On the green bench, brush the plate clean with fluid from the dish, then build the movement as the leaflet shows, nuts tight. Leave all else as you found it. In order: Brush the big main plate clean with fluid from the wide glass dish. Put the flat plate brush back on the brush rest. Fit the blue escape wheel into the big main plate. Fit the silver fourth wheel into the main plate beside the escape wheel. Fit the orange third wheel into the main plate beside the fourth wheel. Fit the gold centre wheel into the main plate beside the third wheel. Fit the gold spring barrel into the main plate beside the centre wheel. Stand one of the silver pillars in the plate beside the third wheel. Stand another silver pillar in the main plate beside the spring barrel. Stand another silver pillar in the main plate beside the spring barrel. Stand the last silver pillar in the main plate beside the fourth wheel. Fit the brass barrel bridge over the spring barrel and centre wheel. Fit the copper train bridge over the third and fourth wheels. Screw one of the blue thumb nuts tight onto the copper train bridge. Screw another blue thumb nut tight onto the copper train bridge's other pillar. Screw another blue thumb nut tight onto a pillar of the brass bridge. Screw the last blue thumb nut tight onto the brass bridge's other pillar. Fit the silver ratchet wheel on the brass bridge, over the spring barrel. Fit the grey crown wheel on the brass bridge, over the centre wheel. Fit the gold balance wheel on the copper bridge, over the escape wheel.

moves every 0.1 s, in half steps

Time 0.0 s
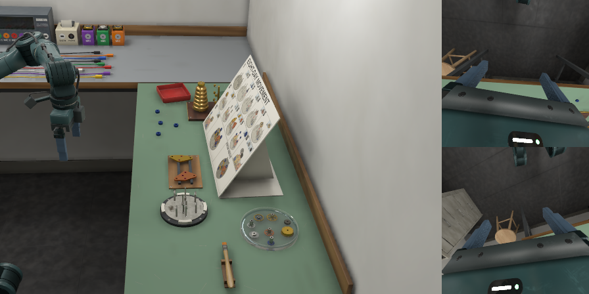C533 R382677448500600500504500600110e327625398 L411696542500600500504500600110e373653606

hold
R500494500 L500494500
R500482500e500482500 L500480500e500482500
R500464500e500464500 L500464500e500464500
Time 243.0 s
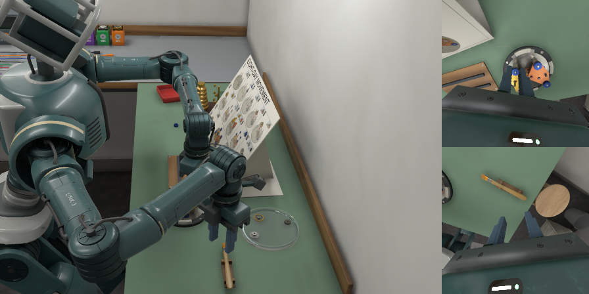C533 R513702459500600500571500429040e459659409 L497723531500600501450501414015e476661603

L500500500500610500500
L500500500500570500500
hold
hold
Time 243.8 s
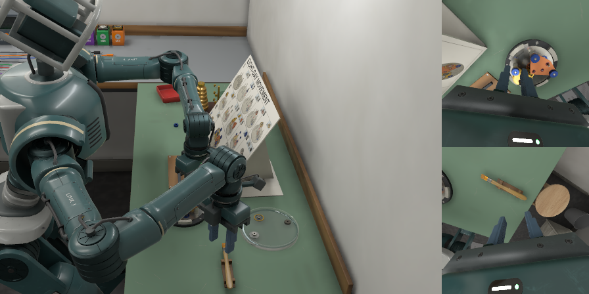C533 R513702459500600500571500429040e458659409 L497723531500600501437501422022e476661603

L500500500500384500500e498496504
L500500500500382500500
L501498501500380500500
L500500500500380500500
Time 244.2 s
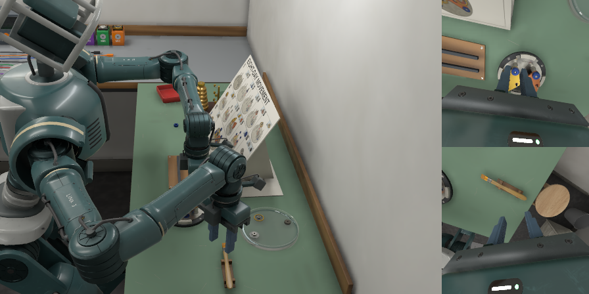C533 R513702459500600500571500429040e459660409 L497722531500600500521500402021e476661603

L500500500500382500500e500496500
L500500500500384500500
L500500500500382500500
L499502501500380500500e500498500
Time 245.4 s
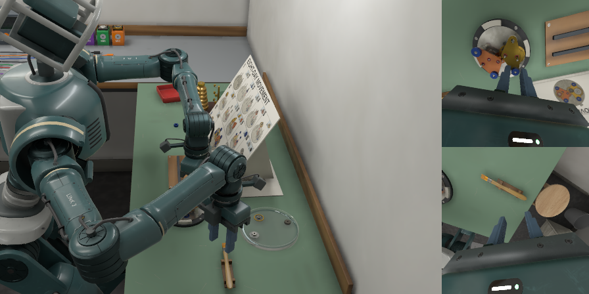C533 R513701459500600500571500429040e459660409 L497722531500600500534500594021e476660603

L499500499500382500500
L500500500500384500500e500496500
L500500500500390500500
L500500500500430500500
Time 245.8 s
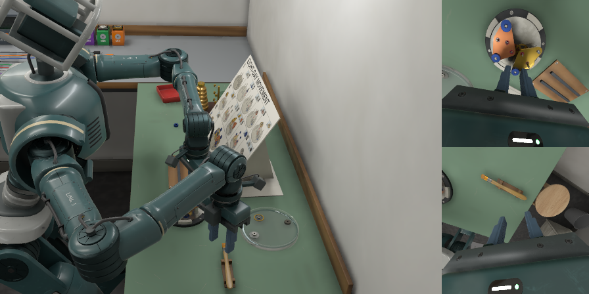C533 R513702459500600500571500429040e458659409 L497722531501600501440500580021e476659603

L500500500500476500479
hold
L500500500
hold
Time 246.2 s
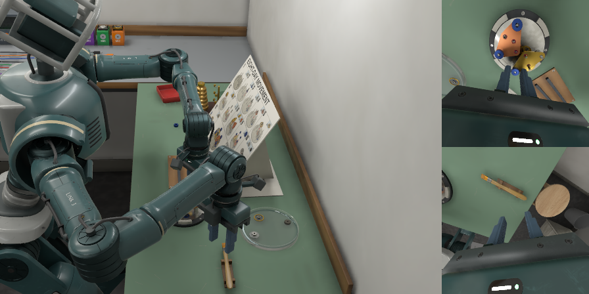C533 R513702459500600500571500429040e458659409 L497722531501600501432500573021e476660603

hold
hold
hold
hold
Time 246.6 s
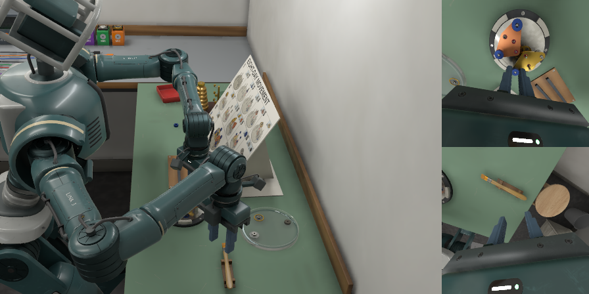C533 R513702459500600500571500429040e458659409 L497723531501600501432500573015e476660603

L500500500500508500500
L500500500500550500500e498496504
L500500500500594500500
L500500500500614500500
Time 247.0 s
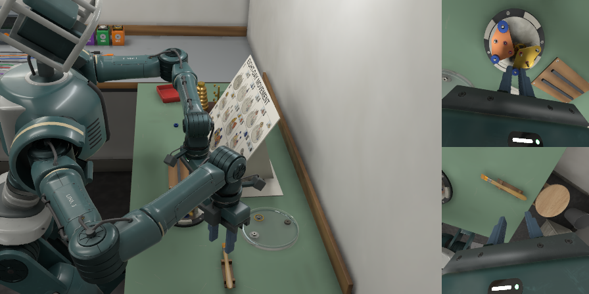C533 R513702459500600500571500429040e459660409 L497723531501600500464500593015e476660603

L500500500500616500500e500498500
L500500500500618500500
L500500500500618500500
L500500500500618500500e500500500
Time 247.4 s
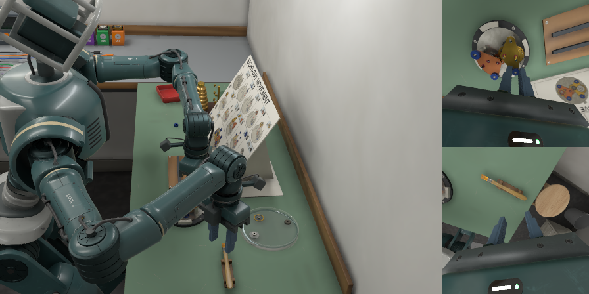C533 R513702459500600500571500429040e459660409 L497723531501600500550500587015e476660603

L500500500500618500500
L500500500500618500500
L500500500500618500500
L500500500500618500500e500500500
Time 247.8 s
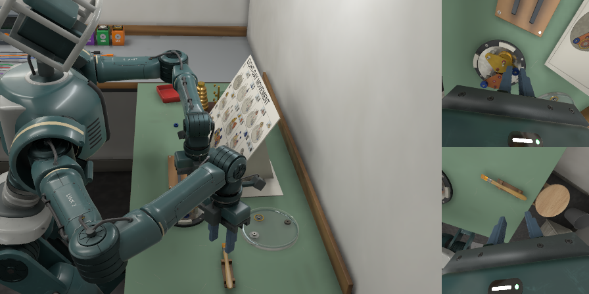C533 R513702459500600500571500429040e459660409 L497723531500600500599500515015e476661603

L500500500500618500500
L500500500501618499500e500498500
L500500500501618499500
L500500500500620500500
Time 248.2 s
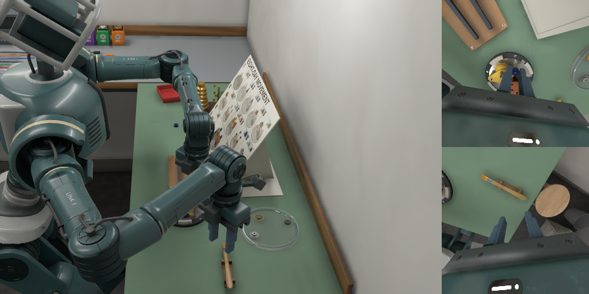C533 R513702459500600500571500429040e458659409 L497723531501600501573500432015e476661603

Re500502500 L500500500500616500500e500498500
L500500500500616500500
L500500500500620500500
Re500502500 L500500500500618500500e500498500
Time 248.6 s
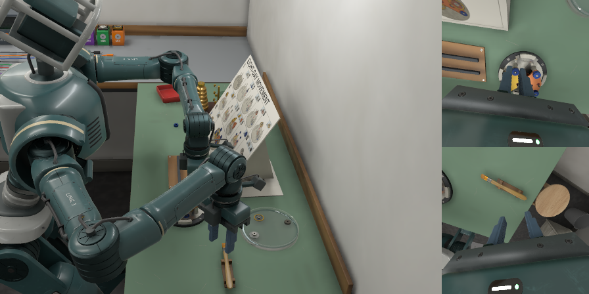C533 R513702459500600500571500429040e458659409 L497723531501600500493501400015e476661603

L500500500500618500500
L500500500500618500500
L500500500500610500500e500502500
L500500500500568500500
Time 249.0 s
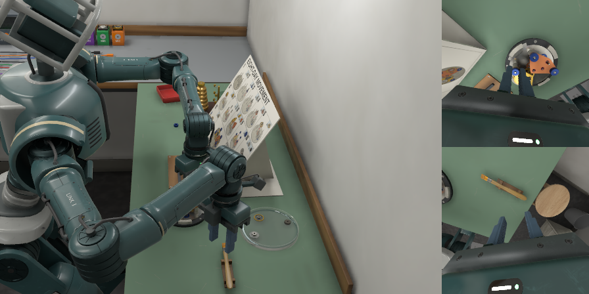C533 R513702459500600500571500429040e459659409 L497723531501600500419501442015e476661603

hold
hold
L500500500500500500500
L500500500500492500510
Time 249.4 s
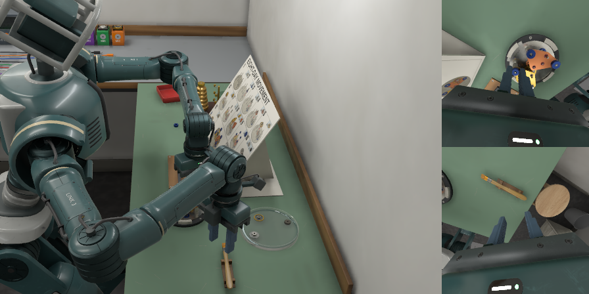C533 R513702459500600500571500429040e459659409 L497723531500600500413501451015e476661603

L500500500500450500506
Re500502500 L500500500500406500500e500496500
L500500500500386500500
L500500500500382500500
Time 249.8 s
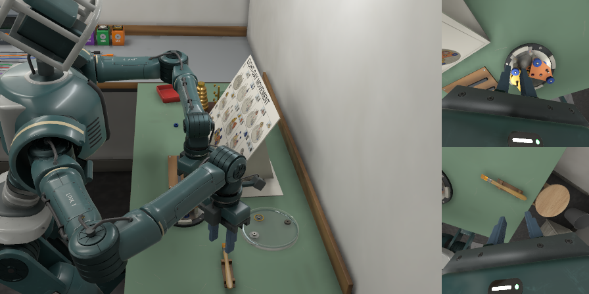C533 R513702459500600500571500429040e459660409 L497723531500600500455501411021e476661603

L500500500500380500500e500498500
L501500501500382500500
Re500500500 L501500501500382500500e500496500
L500500500500380500500
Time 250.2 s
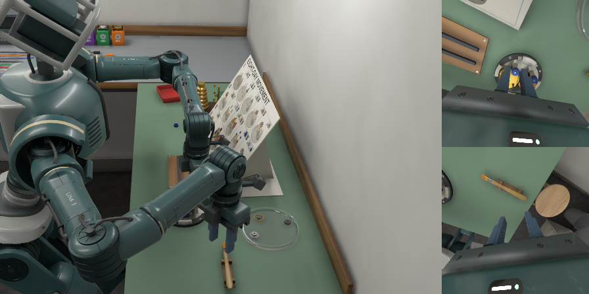C533 R513702459500600500571500429040e459659409 L497723531501600500542500409021e476661603

L500498500500382500500
Re501500501 L499500501500382500500e499496501
L499500501500382500500
L500500500500380500500
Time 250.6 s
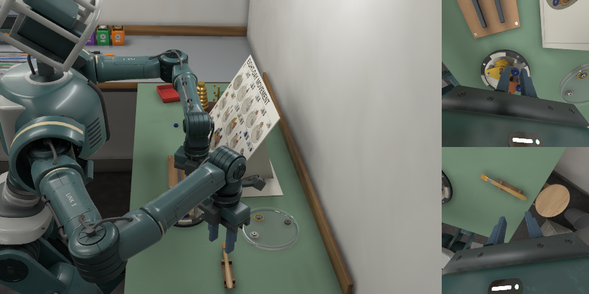C533 R513702459500600500571500429040e458659409 L497723532501600501597499477021e476661603

L500500500500382500500e500498500
L500500500500382500500
L499500499500384500500e500498500
L499500499499382501500
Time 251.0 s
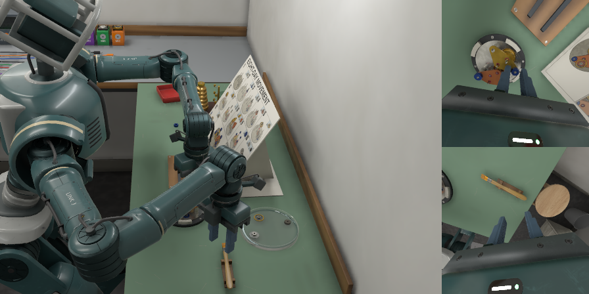C533 R513702459500600500571500429040e458659409 L497723531501600501578499562021e476660603

L500500500500384500500e500494497
L500500500500382500500
L499500499500382500500
L500500500500382500500
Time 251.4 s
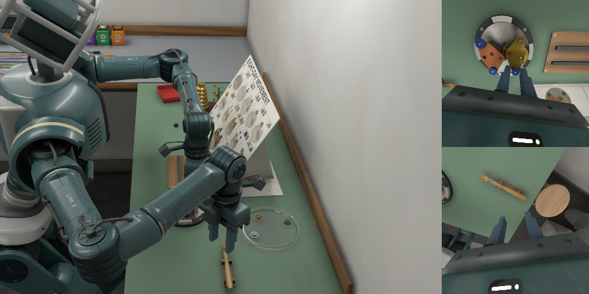C533 R513702459500600500571500429040e459660409 L497723531501600501500499600021e476660603

L500500500500382500500e500496500
L500500500500390500500
L500500500500432500500
L500502500500476500479
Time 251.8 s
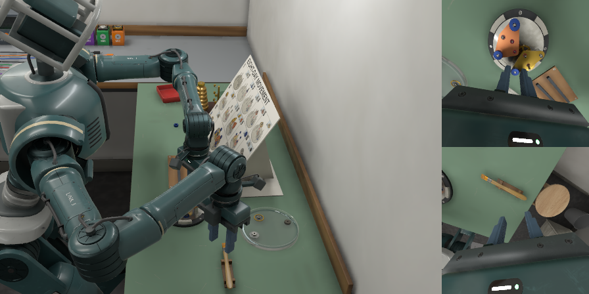C533 R513702459500600500571500429040e458659409 L497723531500600501433500574021e476660603

hold
hold
hold
L500500500500510500500
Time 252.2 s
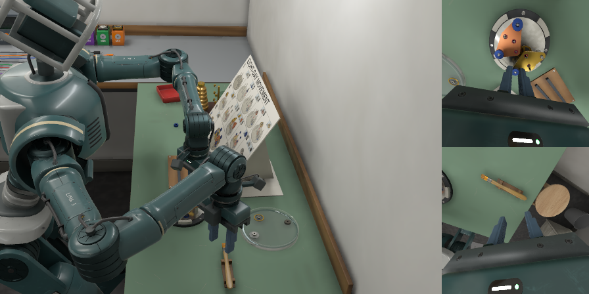C533 R513702459500600500571500429040e458659409 L497723531501600501432500573014e476660603

L500500500500550500500e498496504
L500500500500594500500
L500500500500614500500
L500500500500618500500e500500500
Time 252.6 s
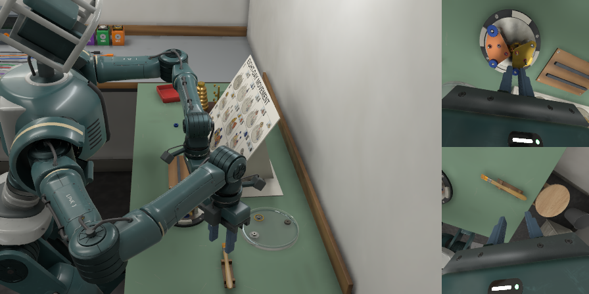C533 R513702459500600500571500429040e459660409 L497723531501600501485500599014e476660603

L500500500500618500500
L500500500500618500500
L500500500500618500500e500500500
L500500500500616500500
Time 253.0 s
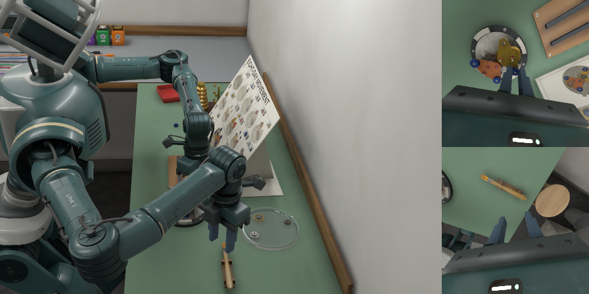C533 R513702459500600500571500429040e459660409 L497723531501600500567499574014e476660603

L500500500500620500500
L500500500500618500500e500498500
L501500501500618500500
L501500501500618500500
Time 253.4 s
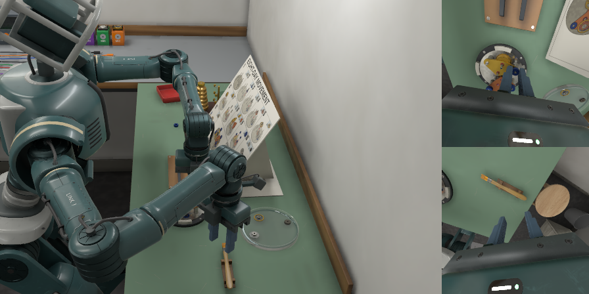C533 R513701459500600500571500429040e459659409 L497723531500600500600500493014e476661603

L501500501500620500500e500500500
L500500500500618500500
L500500500500618500500
L500500500500616500500e500500500
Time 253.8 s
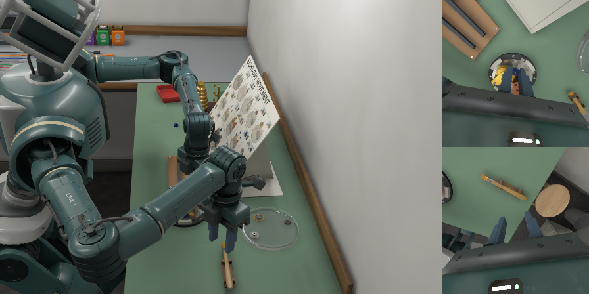C533 R513702459500600500571500429040e458659409 L497723531500600500557500418014e476661603

L501500499499620499500
L501500499499620499500
L500500500501618499500e500500497
L500500500501614499500
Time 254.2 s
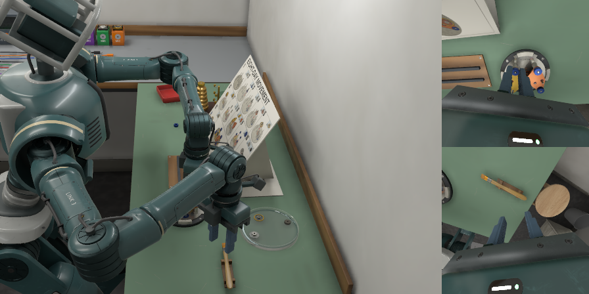C533 R513702459500600500571500429040e458659409 L497723531501600500471500404014e476661603

L500500500500474500500
hold
hold
hold
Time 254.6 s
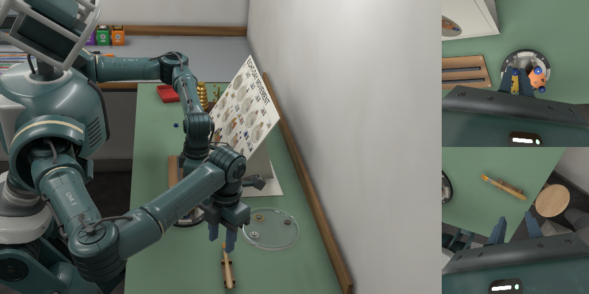C533 R513702459500600500571500429040e458659409 L497723531501600500481501402014e476662603

hold
L500500500500498500510
L500500500500498500509
hold
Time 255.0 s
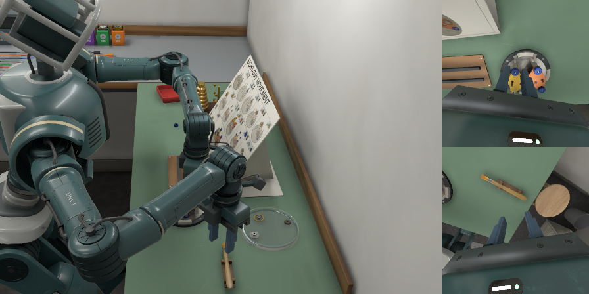C533 R513702459500600500571500429040e458659409 L497723531501600500482501402023e476662603

hold
L500498500
L500488500
L500478500
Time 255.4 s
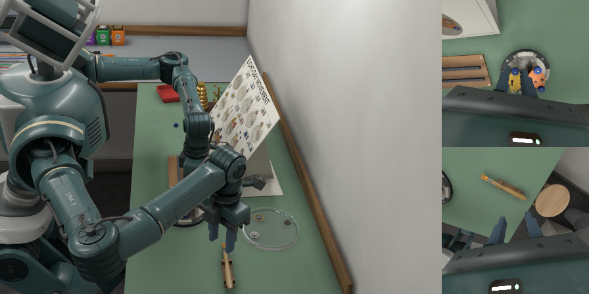C533 R513702459500600500571500429040e458659409 L497722531501600500482500402023e476662603

L500476503
L498476510500496500500
L495474527500482500500
L488472549499468501503e487476550
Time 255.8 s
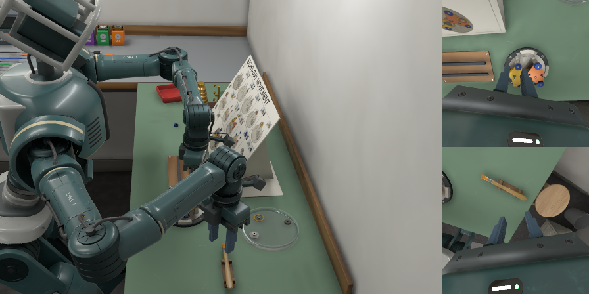C533 R513702459500600500571500429040e458659409 L497716534501600500488500401023e475659606

L484476574499452501500e479482571
L482482593501440501500e470490585
L479490601501434501500e460490592
L478494602501432501500
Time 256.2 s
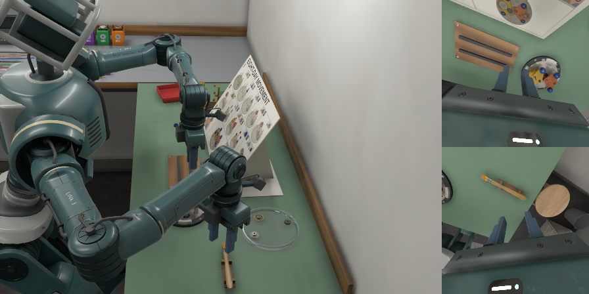C533 R513702459500600500571500429040e458659409 L493712553500600500531500405026e468655624

L478498602501432501500
L479500604501432501500
L480504605501430501500
L479506604500432500500
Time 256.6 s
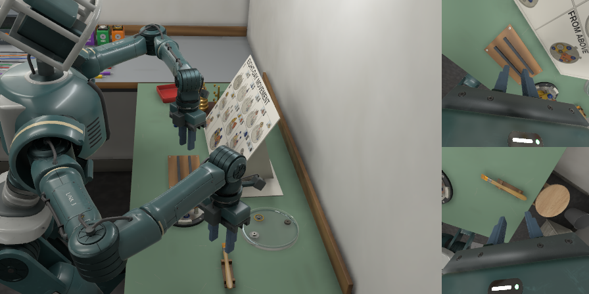C533 R513702459500600500571500429040e458659409 L488712576500600500575500434026e455656644

L479508604500432500500e418500570
L478508605501430501500
L479510601501432501500
L479514604500432503500
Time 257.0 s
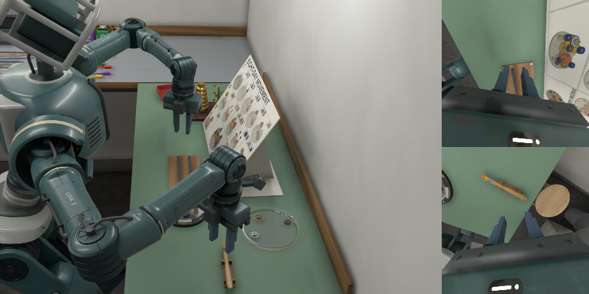C533 R513702459500600500571500429040e458659409 L483714599500600500598500480026e436657658

L479516604500432500500
L480518603500434500500
L481522600501434501500
L482526598501434501500
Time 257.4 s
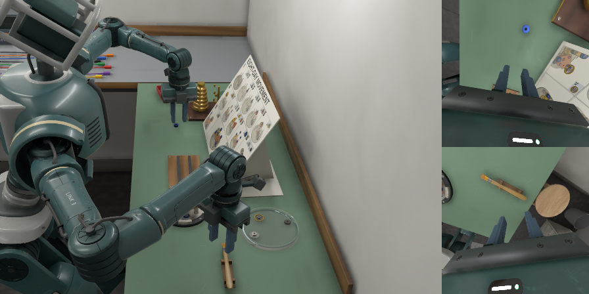C533 R513702459500600500571500429040e458659409 L479717619500600499597500525026e417660665

L484532586500444500500
L484534572500454500500
L491530549501468501500
L496522525501484501500
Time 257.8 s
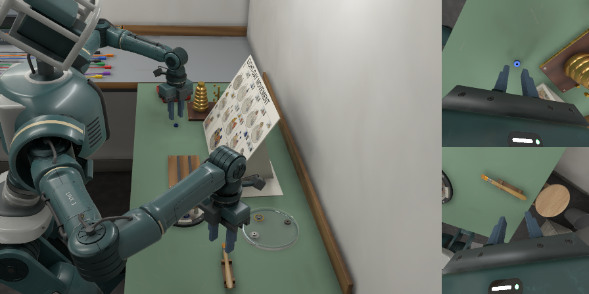C533 R513702459500600500571500429040e458659409 L475725638499600499577501563026e406662667

L500512508
L499506501501500499500
hold
hold
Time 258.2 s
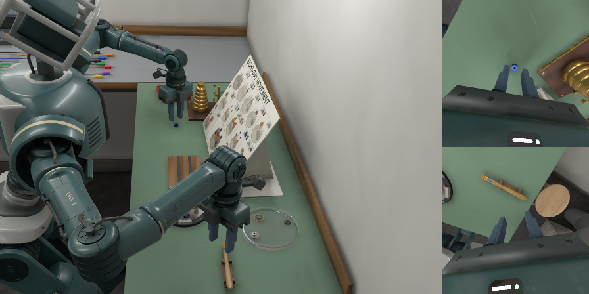C533 R513702459500600500571500429040e458659409 L475727639500600500576500565026e406663667

hold
L500512497
L500522494500502500500
L502528496
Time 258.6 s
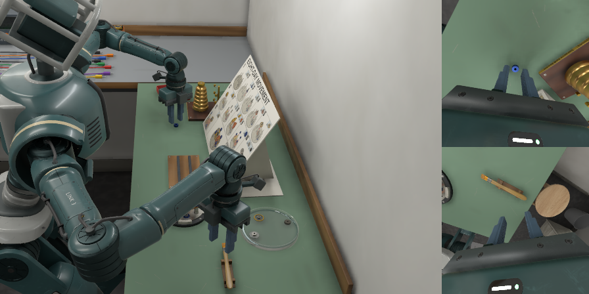C533 R513702459500600500571500429040e458659409 L475729639500600500576500565026e406663667

L501526499
L501516499
L500506500
hold
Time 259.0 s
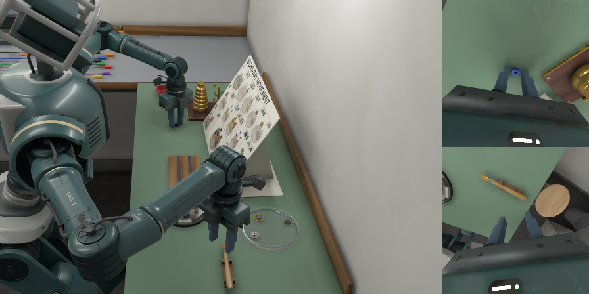C533 R513702459500600500571500429040e458659409 L475733638500600500577500564026e407664667

hold
L500500500500500500481
hold
hold
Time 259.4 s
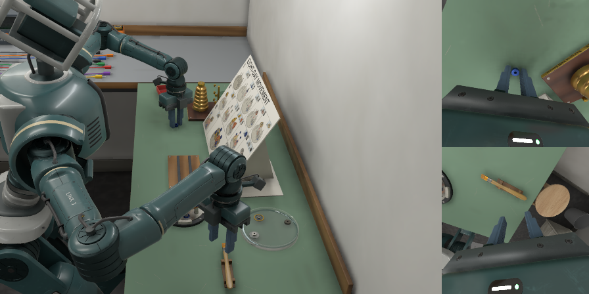C533 R513702459500600500571500429040e458659409 L475733639500600500577500564016e407664667

hold
hold
hold
L500488500e499490501
